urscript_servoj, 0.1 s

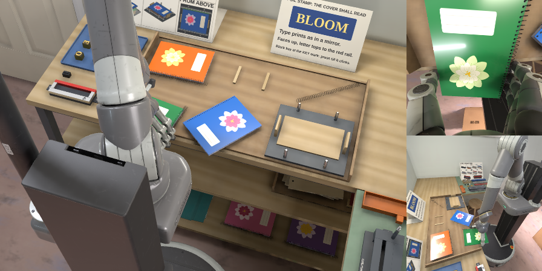R joints -29 39 -3 136 13 6 108, 372 148 22, 0 -1 -100, -14 -99 1, 151, tips 0 -89 176, 30 86 178, 0 86 179, -30 86 179. Torso joints 822. Base. Camera -464 -345 1303, 56 20 -81, 32 -95 -1
servoj([-0.5072, 0.6725, -0.0569, 2.3794, 0.2238, 0.1119, 1.8933])
rq_move(2)
set_thumb([0.000, -0.089, 0.176])
set_index([0.030, 0.086, 0.178])
set_middle([0.000, 0.086, 0.179])
set_ring([-0.030, 0.086, 0.179])
set_torso([0.822])
set_base([0.000, 0.000, 0.0000])

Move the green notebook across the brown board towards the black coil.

servoj([-0.5099, 0.6733, -0.0593, 2.3791, 0.2237, 0.1126, 1.8941])
rq_move(27)
set_thumb([0.000, -0.060, 0.183])
set_index([0.030, 0.071, 0.182])
set_middle([0.000, 0.071, 0.182])
set_ring([-0.030, 0.072, 0.182])
set_base([0.000, 0.000, 0.0003])
